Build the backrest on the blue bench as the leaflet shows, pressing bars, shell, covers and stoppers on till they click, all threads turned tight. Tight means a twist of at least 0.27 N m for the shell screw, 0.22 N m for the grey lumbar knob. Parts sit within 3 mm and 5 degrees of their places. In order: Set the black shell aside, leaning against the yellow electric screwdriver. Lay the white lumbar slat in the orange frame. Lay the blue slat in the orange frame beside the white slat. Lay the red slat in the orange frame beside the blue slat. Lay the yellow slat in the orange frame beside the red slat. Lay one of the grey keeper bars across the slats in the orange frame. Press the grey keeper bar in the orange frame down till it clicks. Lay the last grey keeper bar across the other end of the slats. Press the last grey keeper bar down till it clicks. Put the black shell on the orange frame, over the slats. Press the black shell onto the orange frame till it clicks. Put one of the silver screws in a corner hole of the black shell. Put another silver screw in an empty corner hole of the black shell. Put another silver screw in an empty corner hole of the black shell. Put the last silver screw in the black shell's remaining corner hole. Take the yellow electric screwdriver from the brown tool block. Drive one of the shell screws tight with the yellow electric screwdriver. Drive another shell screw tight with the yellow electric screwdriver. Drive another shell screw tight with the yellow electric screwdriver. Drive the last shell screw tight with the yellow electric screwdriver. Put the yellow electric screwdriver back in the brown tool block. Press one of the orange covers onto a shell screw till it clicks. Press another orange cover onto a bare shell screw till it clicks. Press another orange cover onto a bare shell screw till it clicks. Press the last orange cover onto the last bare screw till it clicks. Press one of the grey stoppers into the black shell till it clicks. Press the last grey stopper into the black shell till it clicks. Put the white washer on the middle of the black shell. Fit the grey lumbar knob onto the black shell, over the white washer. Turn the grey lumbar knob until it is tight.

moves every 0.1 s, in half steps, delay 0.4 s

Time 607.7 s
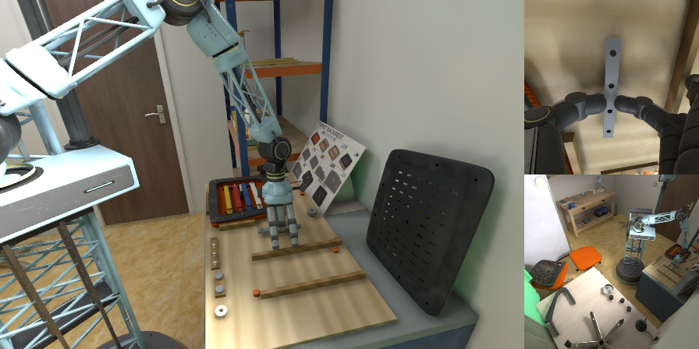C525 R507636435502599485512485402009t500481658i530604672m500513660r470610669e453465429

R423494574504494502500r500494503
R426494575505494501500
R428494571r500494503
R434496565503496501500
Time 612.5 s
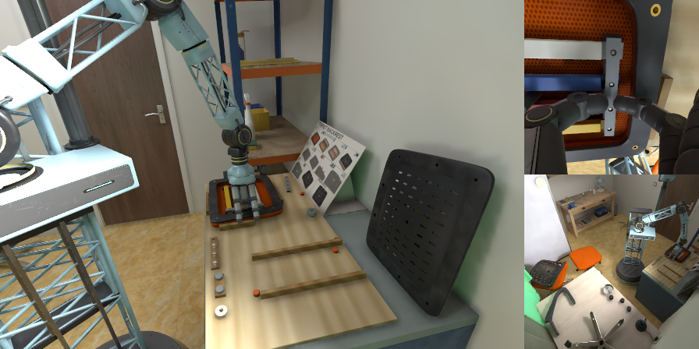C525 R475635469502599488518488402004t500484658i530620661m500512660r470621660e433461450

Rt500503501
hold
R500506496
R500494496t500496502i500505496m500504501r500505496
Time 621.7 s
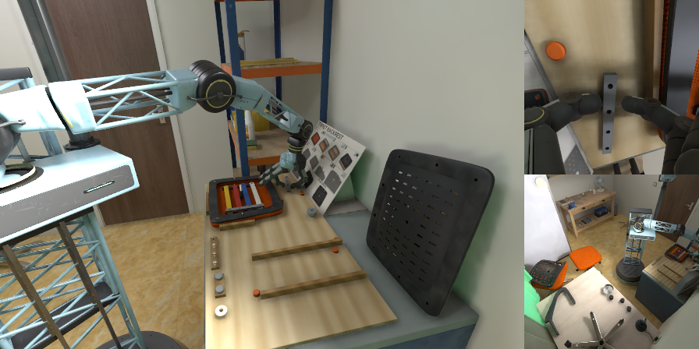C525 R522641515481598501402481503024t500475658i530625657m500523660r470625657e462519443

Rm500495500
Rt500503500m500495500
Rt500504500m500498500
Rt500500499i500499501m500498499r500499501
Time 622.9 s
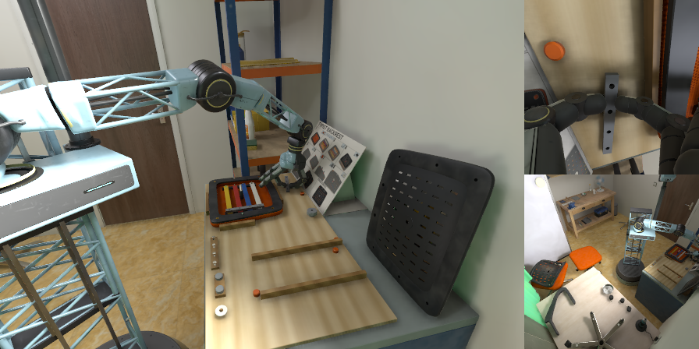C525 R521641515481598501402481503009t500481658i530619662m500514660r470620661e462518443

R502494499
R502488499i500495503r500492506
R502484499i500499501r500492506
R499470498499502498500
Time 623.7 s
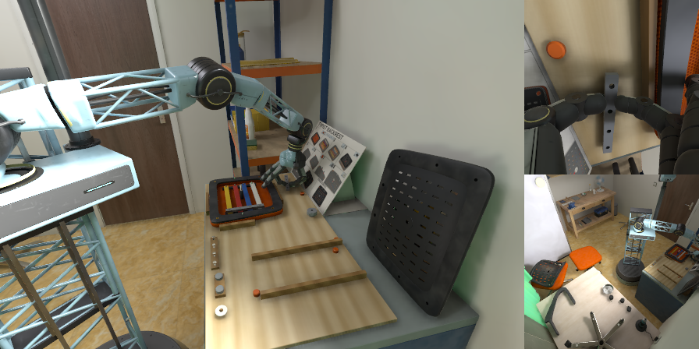C525 R521638515481598500402481503009t500481658i530606671m500514660r470613667e462516443

R399488502494554494500i500496502r500496502
R401492501494560494500r500495503
R402494503495564496500i500496502r500495503
R402494503497564495500i500496502r500496502
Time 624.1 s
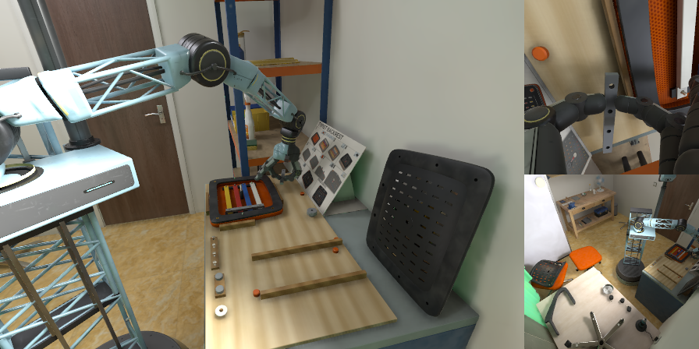C525 R515631516483598502403483514009t500481658i530609669m500514660r470607671e460502443

R403494502498564497500
R402492503498564497500e425440538
R402494503499564498500e419446539
R400494504499560498500
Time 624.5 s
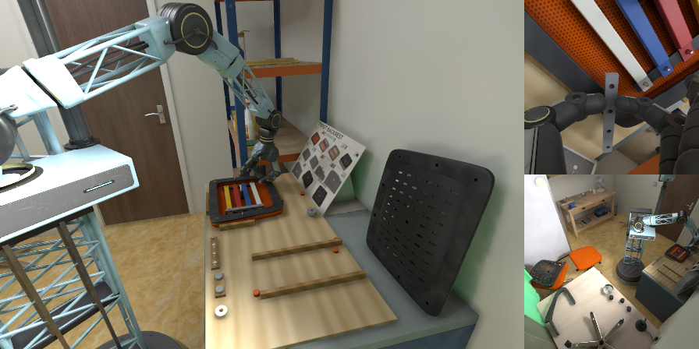C525 R493629517489599505419488558009t500481658i530604672m500514660r470602673e450482447

R402496503501554497500
R412502501501544497500
R428516501500532500500
R454522502500518500500
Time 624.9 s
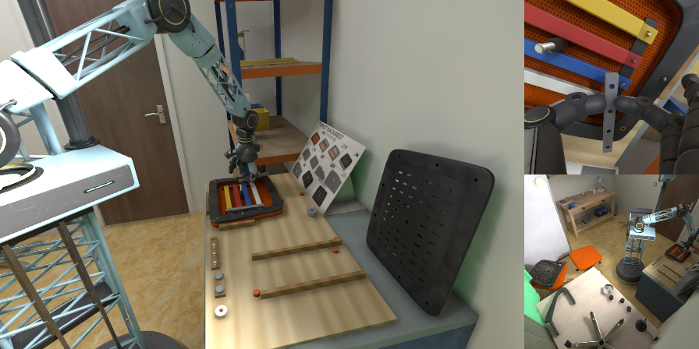C525 R476628518494599508448490585009t500482658i530601673m500514660r470600674e435469455

R479516501
hold
hold
hold
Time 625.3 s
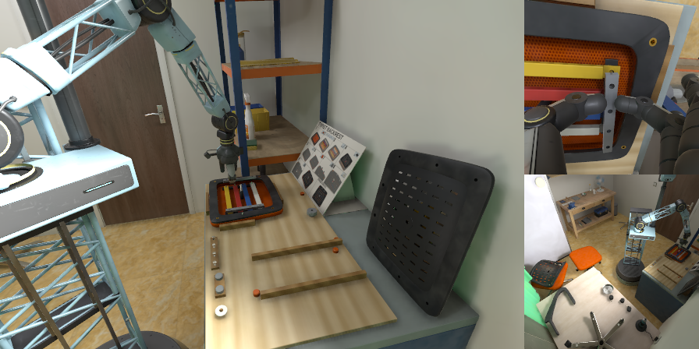C525 R457629519498600510480490597009t500482658i530601673m500514660r470600674e421463461

R502504499500502500500
R506508499499502498500
R504508500
R502506499
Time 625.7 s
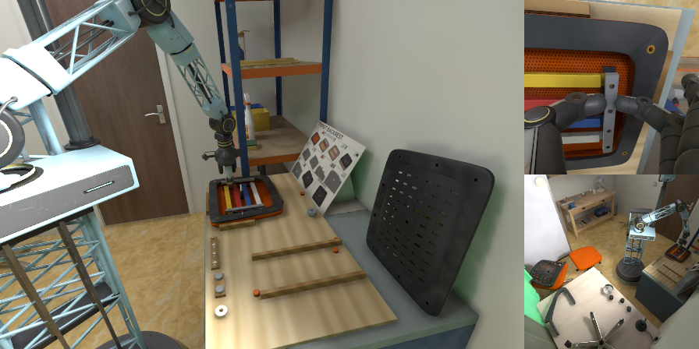C525 R456631519499600510481490598009t500482658i530601673m500514660r470600674e420464462

R499506498
R499508498
R500508500
R500506500
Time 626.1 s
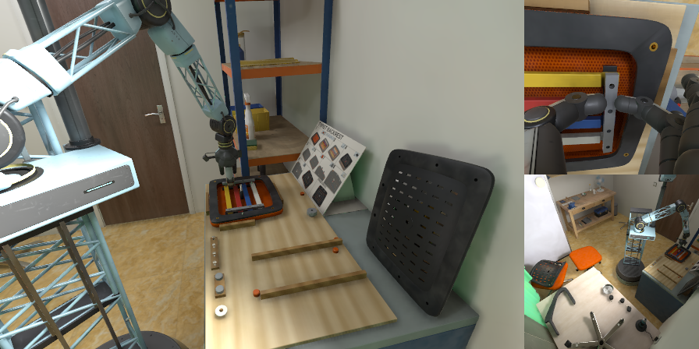C525 R456632519499600509482491598009t500482658i530601673m500514660r470600674e420465463

hold
hold
hold
hold
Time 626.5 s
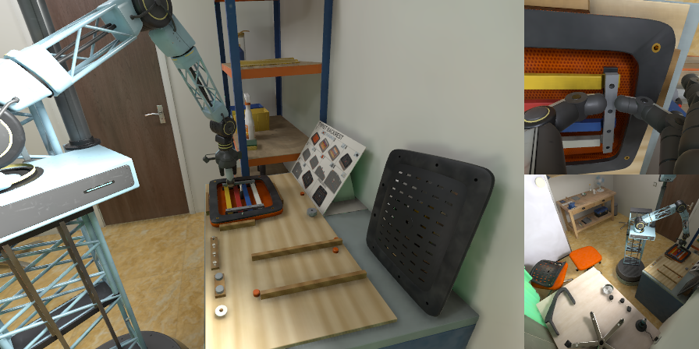C525 R457634519499600509482491598009t500482658i530601673m500514660r470600674e420466464

R499500498
hold
R501500497
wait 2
R499504498
R499506498t500502499m500496498
Rt500501500m500499500
Rt500499500m500500501
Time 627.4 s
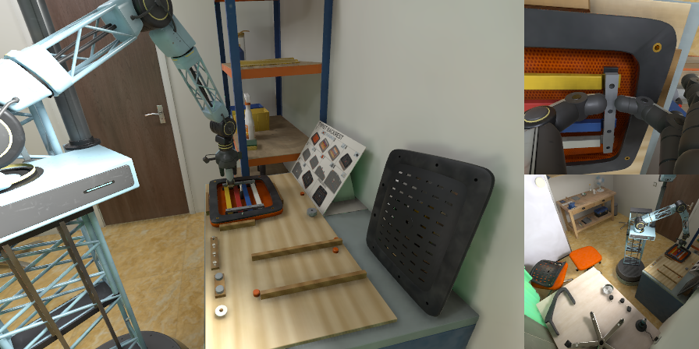C525 R457634518499600509482491598009t500482658i530601673m500514660r470600674e420466464

Rm500501500
Rt500498500m500501500
Rt500498500m500502499
Rt500496500i500502499m500504500r500502499
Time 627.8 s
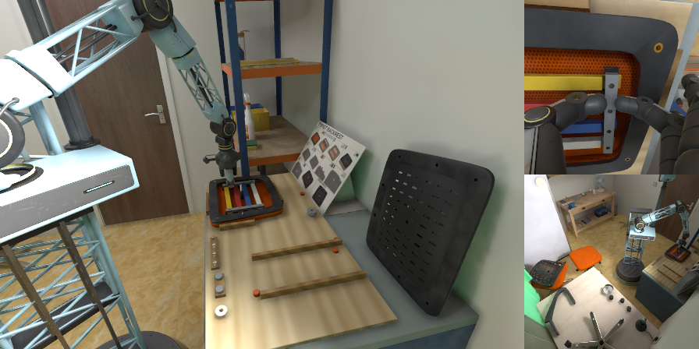C525 R457635518499600509482491598009t500482658i530601673m500514660r470600674e421467464

Rt500494500i500512493m500507500r500513492
Rt500496500i500516490m500506500r500516490
Ri500516489r500518488
Ri500513490r500513490
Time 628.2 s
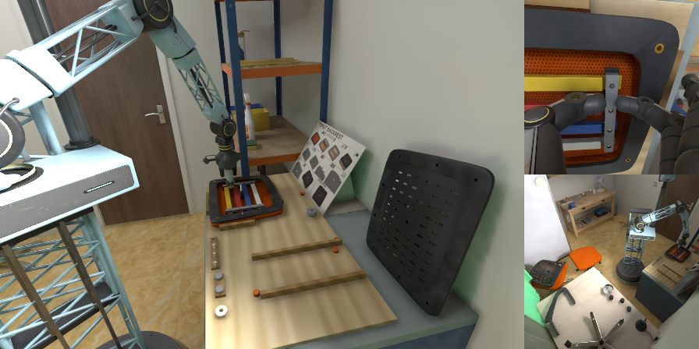C525 R457635518499600509482491598011t500481658i530601673m500515661r470600674e421467464

Ri500509493r500509493
R500498500
R500490500i500503498r500503497
R505484501t500502500i500501499m500498500r500501499
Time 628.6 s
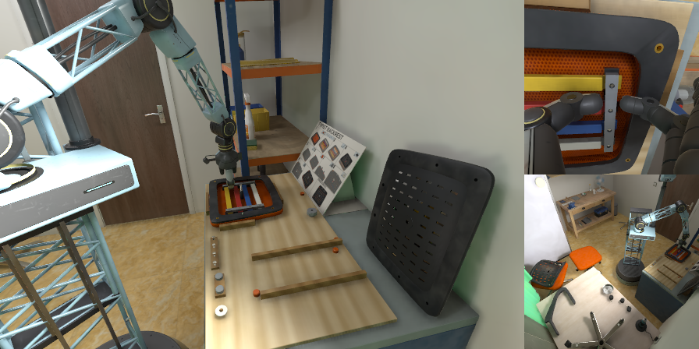C525 R457635518499600509482491598022t500476658i530613666m500521660r470612667e421467464

R535490507503500501500t500505500m500495500
R564502513505502504500
R557506510t500504500m500495500
Rt500503500m500495500
